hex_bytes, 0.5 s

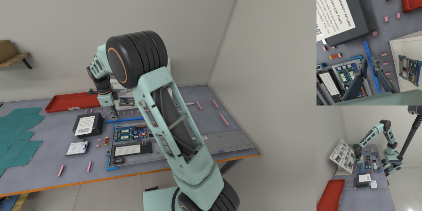R -254 529 462, 1 100 0, -15 0 99, 16. Base. Camera 1383, 0 69 72, 100 0 0

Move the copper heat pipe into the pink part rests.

3D363B79A7F7696800E22800800800
